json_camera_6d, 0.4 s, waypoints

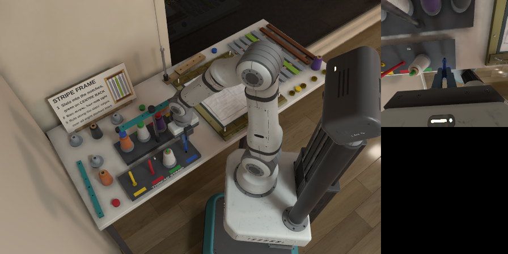R -23 45 1274, 4 57 82, 82 -49 30, 9. Base. Camera 1998, -4 -57 -82
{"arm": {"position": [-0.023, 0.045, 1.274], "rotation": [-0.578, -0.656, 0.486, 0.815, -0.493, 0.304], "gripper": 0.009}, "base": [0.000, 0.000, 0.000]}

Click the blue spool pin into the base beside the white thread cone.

{"arm": {"position": [-0.023, 0.050, 1.279], "rotation": [-0.578, -0.655, 0.486, 0.815, -0.492, 0.307], "gripper": 0.000}, "base": [0.000, 0.000, 0.000]}
